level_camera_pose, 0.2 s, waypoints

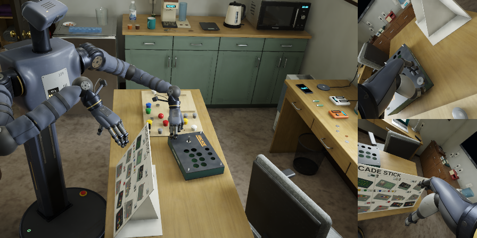R -200 778 1020, 0 100 0, 92 0 -39, 96, tips 15 -12 123, 21 106 124, 4 106 125, -13 107 122, -28 104 102. L 35 1055 1437, 0 100 0, -18 0 98, 42, tips 16 -19 125, 23 -74 125, 6 -78 125, -10 -41 61, -21 -40 55. Base. Camera 1130, 4 55 83, 100 -7 0
R450695505500600500592500461096t500500500i500500500m500500500r500500500l500500500 L509764609500600500482500598042t500500500i500500500m500500500r500500500l500500500 B500500500

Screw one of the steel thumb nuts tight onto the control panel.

R450694505 L509764609500600500435500576041i500499500m500503501r500500503l500500503
